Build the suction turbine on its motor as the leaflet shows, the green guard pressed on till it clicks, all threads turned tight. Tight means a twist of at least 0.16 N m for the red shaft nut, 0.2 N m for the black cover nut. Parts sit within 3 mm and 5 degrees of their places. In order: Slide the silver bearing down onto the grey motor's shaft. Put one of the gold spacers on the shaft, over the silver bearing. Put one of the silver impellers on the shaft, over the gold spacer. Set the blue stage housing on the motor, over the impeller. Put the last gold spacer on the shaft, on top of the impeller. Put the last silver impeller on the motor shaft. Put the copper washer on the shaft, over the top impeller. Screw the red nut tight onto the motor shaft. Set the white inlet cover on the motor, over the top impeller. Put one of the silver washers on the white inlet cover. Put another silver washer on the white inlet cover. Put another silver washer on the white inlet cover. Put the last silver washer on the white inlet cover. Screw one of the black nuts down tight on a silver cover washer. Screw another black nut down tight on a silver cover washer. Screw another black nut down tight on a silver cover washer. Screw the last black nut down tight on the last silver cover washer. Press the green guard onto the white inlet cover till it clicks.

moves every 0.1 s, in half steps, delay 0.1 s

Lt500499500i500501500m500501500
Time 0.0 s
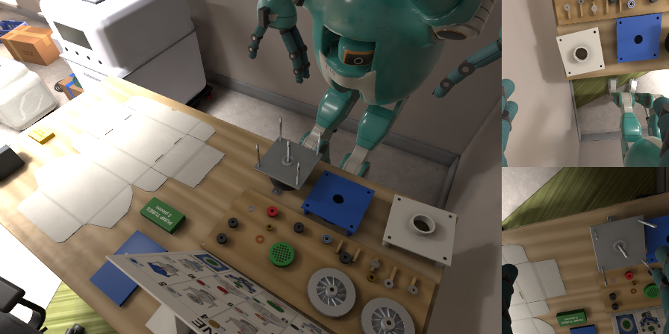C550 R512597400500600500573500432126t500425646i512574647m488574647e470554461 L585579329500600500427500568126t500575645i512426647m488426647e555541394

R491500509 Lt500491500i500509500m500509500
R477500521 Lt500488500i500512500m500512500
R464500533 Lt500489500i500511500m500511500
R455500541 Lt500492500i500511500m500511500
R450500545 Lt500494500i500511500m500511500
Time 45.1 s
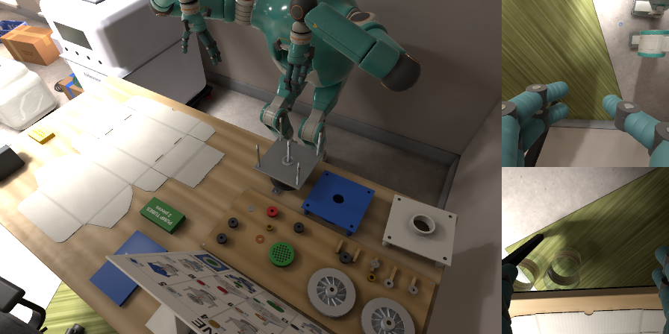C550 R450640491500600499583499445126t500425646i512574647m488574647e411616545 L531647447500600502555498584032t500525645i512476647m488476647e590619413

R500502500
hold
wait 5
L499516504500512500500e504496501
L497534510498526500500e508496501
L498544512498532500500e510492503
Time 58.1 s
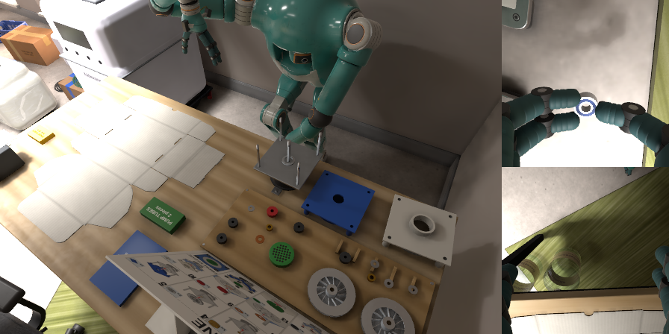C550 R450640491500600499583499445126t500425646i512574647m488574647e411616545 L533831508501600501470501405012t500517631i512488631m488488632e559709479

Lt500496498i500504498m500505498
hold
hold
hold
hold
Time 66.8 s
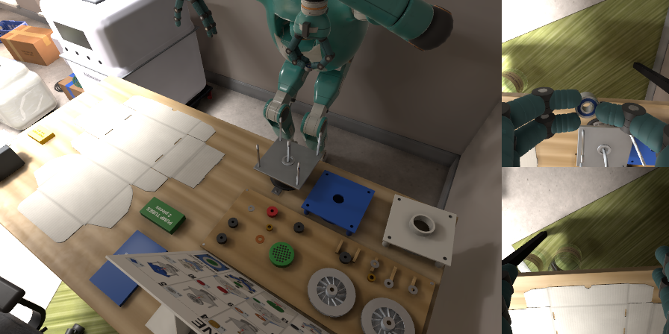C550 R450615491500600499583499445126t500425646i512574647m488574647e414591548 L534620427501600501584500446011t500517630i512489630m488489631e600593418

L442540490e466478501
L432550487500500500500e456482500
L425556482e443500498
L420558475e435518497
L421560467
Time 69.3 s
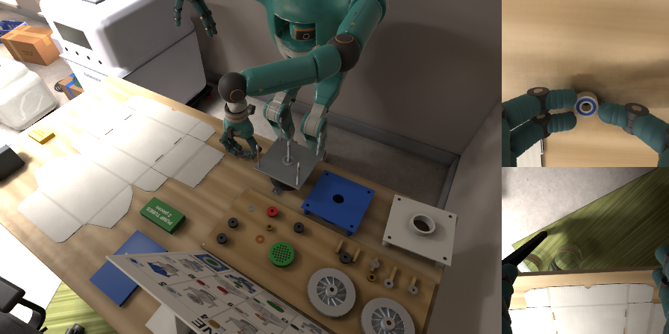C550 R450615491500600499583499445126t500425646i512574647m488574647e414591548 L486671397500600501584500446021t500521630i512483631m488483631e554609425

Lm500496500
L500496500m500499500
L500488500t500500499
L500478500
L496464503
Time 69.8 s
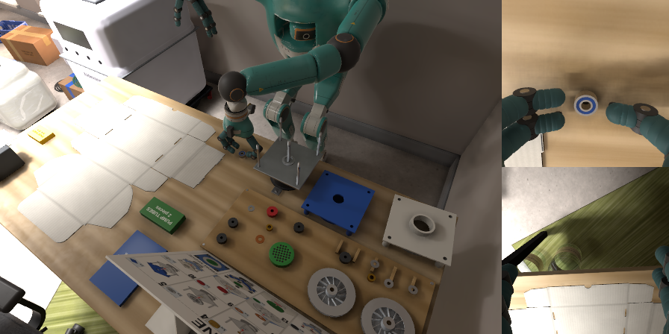C550 R450615491500600499583499445126t500425646i512574647m488574647e414591548 L486670396500600501584500446034t500526630i512475631m488475631e554609425

L491448505
L485440510
L482442513
L483454510
L493478505
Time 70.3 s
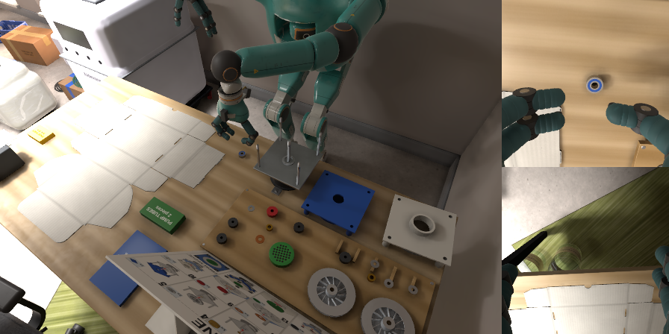C550 R450615491500600499583499445126t500425646i512574647m488574647e414591548 L483656398500600501584500446034t500526629i512475631m488475631e551602426

hold
hold
L500500500
Lt500501502i500499501m500499501
Lt500509509i500491508m500491508
Lt500525517i500474516m500474516
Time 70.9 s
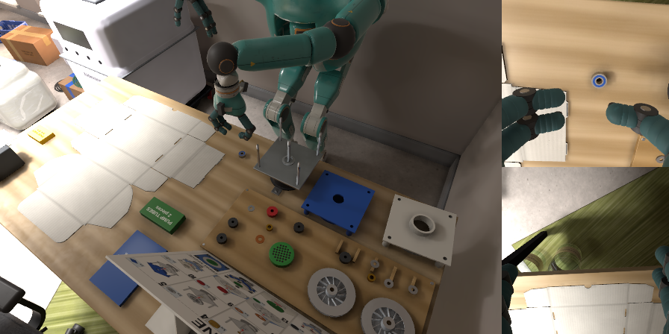C550 R450615491500600499583499445126t500425646i512574647m488574647e414591548 L482653399500600501584500446034t500527630i512475631m488475631e550601427

Lt500540514i500461514m500461514
Lt500537506i500466507m500467507
Lt500524499m500481501
Li500489499m500489499
hold
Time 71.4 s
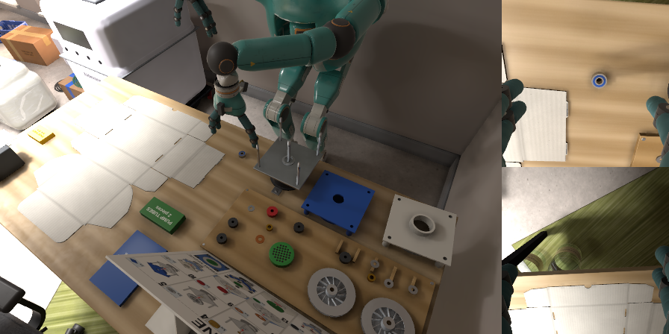C550 R450615491500600499583499445126t500425646i512574647m488574647e414591548 L482653399500600501584500446123t500572646i512432648m488432647e550601427

Lt500501500
Lt500493501i500506500m500506500
L500504498t500487500i500512500m500512500
L500508498i500511500m500511500
Lt500491499i500510499m500511499
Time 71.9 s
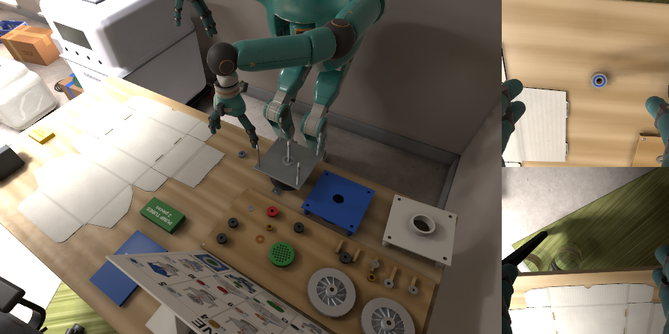C550 R450615491500600499583499445126t500425646i512574647m488574647e414591548 L482654399500600501584500446112t500565646i512436647m488436647e550601427

Lt500494500i500510500m500511500
Lt500495500i500511500m500511500
Lt500495500i500511500m500512500
Lt500494500i500511500m500512500
L500500502t500492500i500511500m500512500 B501500500
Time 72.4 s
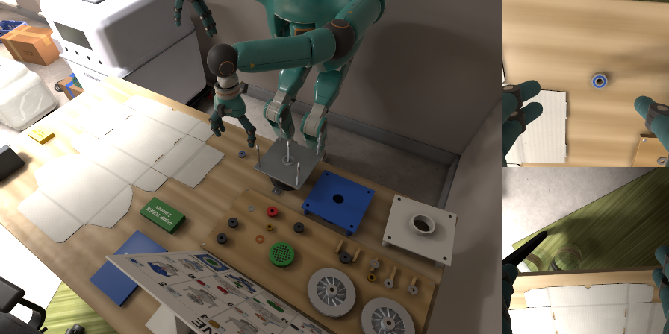C550 R450615491500600499583499445126t500425646i512574647m488574647e414591548 L481654399500600501584500446086t500556646i512451647m488452647e550601427

L501500504t500491500i500511500m500512500 B502501500
L501502504t500491500i500512500m500512500 B502501500
L501502506t500491500i500512500m500512500 B503501500
L501500508t500491500i500512500m500511500 B504502500
L501498510t500489500i500506500m500505500 B504502500
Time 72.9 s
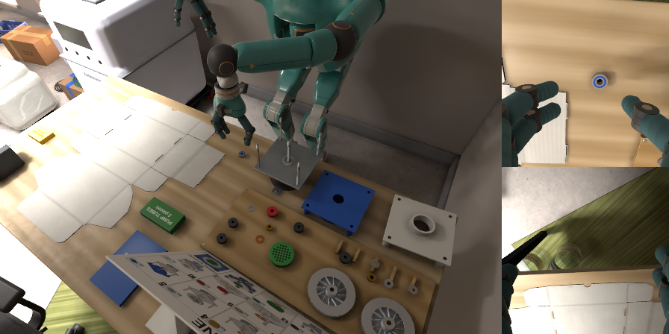C550 R449615489500600499583499445126t500425646i512574647m488574647e414591547 L481654399500600501584500446056t500543646i512468647m488470647e550602426

L503500510t500488500i500506500m500504500 B505502500
L504500512t500488500 B506503500
L502500514t500498499i500504499m500504499 B507503500
L502500516t500496499i500505499m500505499e510494497 B508504500
L501500518i500501500m500501500 B508504500
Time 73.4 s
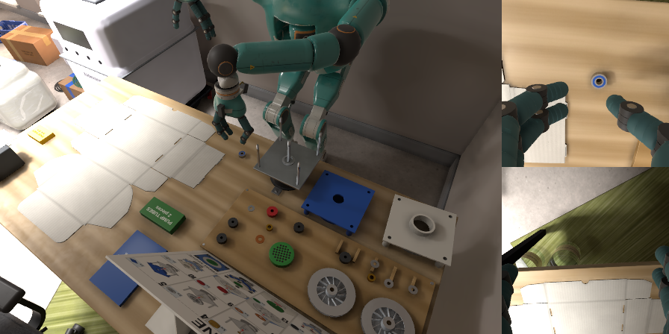C550 R449615486500600499583499445126t500425646i512574647m488574647e414591543 L482654399500600501584500446036t500529645i512476647m488477646e552602421

L503500518t500494499i500502499m500502499 B509504500
L503502522t500497500i500498500m500498500 B510504500
L503500522 B510505500
L503500522t500500501 B511505500
L505500523 B512505500
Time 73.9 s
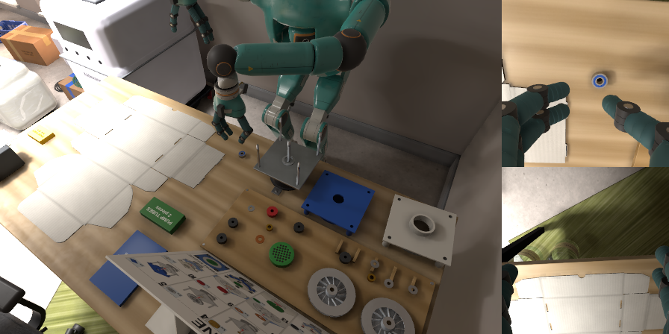C550 R448615480500600499583499445126t500425646i512574647m488574647e413591538 L481654399501600501584500446031t500525645i512477646m488477646e554601414

L504502526 B512505499
L504502526 B512506499
L504498528 B513506500
L504500528 B513506500
L504502528 B514506500
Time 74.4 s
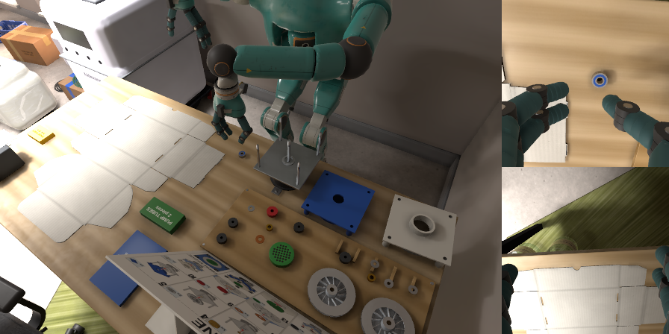C550 R447615473500600499583499445126t500425646i512574647m488574647e411591531 L481654399500600501584500446031t500525646i512476646m488477646e555602406

L504500530 B514506500
L504498532 B514507500
L504500532e504496497 B515507500
L506500531e506496497 B515507500
L504500532e504498499 B515507500
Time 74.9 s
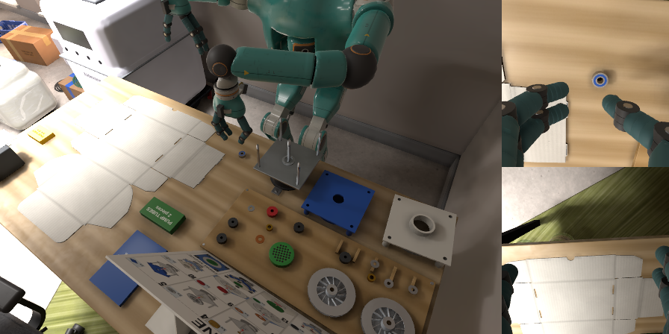C550 R445615464500600499583499444126t500425646i512574647m488574647e410591522 L481654398501600501584500446031t500525646i512476646m488477646e555602397

L504500532e504500499 B515507500
L505502534e502500500 B516507500
L504502532 B516507500
L504498532 B516507499
L505502534 B515507499
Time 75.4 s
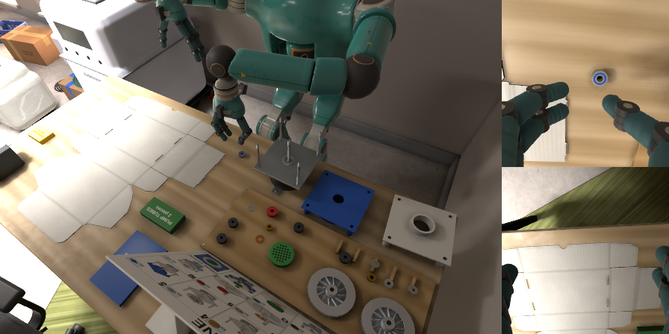C550 R444615455500600499583499444126t500425646i512574647m488574647e409591513 L481654398501600501584500446031t500525646i512476646m488477646e554602387

L505500534 B515507500
L504500532 B515507500
L504500532 B515507500
L504500532 B515506500
L504500532 B515506500
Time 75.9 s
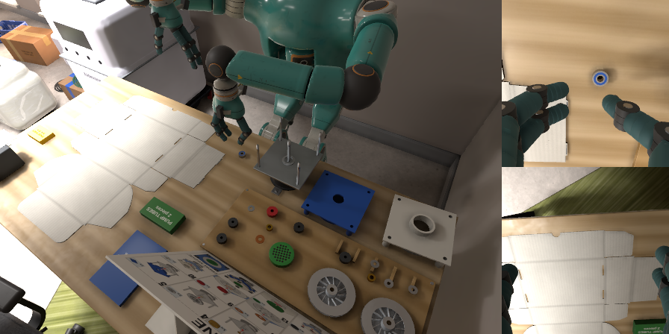C550 R442615446500600499583499444126t500425646i512574647m488574647e407591504 L481654398501600501584500446031t500525646i512476646m488477646e552602378

L504500530 B514506500
L506500529 B514507500
L506500527 B514507500
L504502528 B513506500
L504502526 B513505500
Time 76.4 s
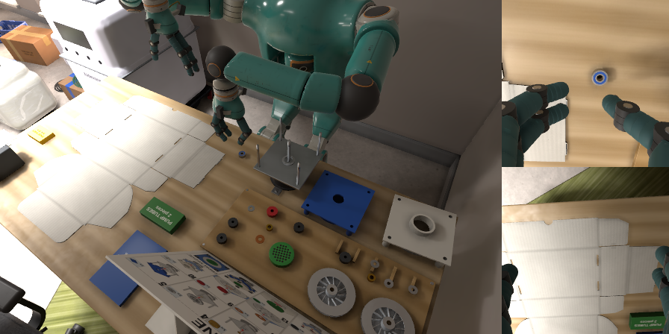C550 R441615437500600499583499444126t500425646i512574647m488574647e406591495 L481654398501600501584500446031t500525646i512476646m488477646e549603370

L504500528e494492503 B512505500
L504500526 B512506500
L503500524 B511506500
L503500522 B511505499
L503500522 B510504499
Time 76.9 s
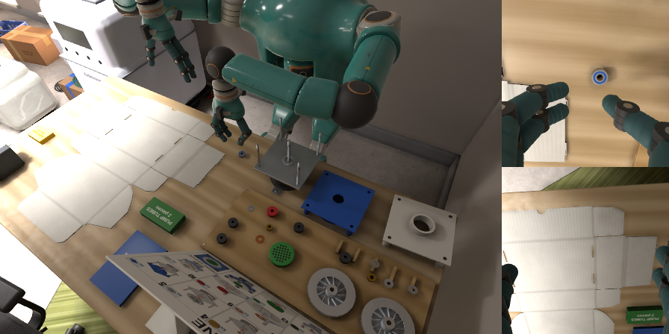C550 R440615430500600499583499444126t500425646i512574647m488574647e404591488 L481654397501600501584500446031t500525646i512476646m488477646e546602363

L503500520 B509504500
L503500518 B509504500
L504498516 B508504500
L502500516 B507503500
L502500516 B507503500
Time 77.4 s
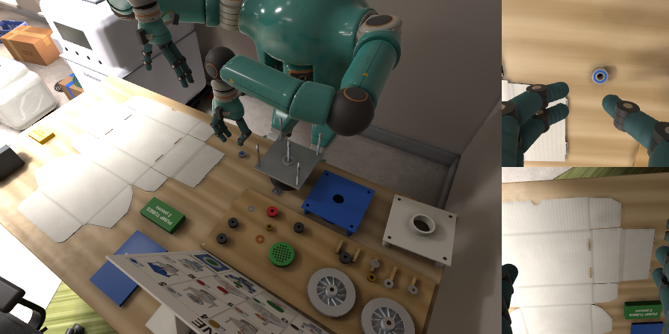C550 R438615425500600499583499444126t500425646i512574647m488574647e403591483 L480654397501600501584500445031t500525646i512476646m488477646e544602359

L502500514 B506502500
L501500510 B505502500
L501500508 B504502500
L501500506 B503502500
L501500506 B503501500
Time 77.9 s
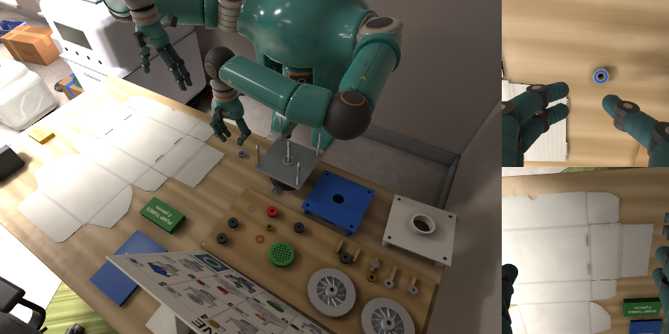C550 R438615422500600499583499444126t500425646i512574647m488574647e403591479 L480654397501600501584500445031t500525646i512476646m488477646e542602356

hold
hold
hold
hold
hold
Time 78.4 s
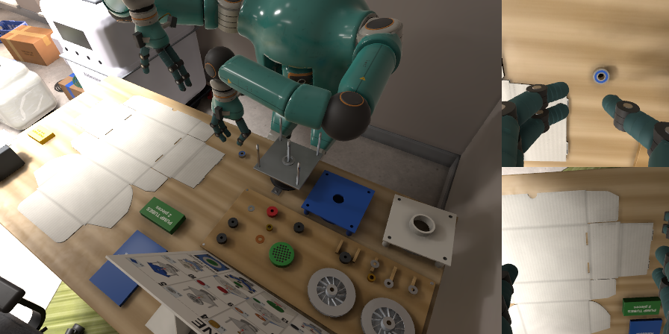C550 R438615421500600499583499444126t500425646i512574647m488574647e403591479 L480654397501600501584500445031t500525646i512476646m488477646e541602355

L506506497500508500500
L514514496500518500500
L520522495500526500500
L522528495500528500500
L520534495500524500500
